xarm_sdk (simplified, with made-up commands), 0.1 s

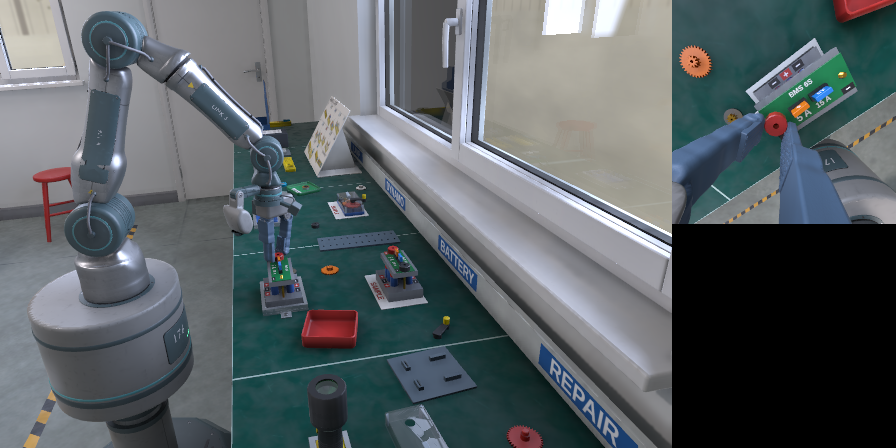R 407 46 95, -5 -6 -100, -63 -78 8, 25. Base. Camera 647 -1026 629, -7 92 -39, 100 5 -5
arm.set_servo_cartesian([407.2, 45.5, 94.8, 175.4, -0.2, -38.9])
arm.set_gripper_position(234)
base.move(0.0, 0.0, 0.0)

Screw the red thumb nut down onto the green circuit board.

arm.set_servo_cartesian([408.4, 54.7, 94.7, 175.6, -0.1, -69.2])
arm.set_gripper_position(178)
base.move(0.1, -0.2, 0.0)
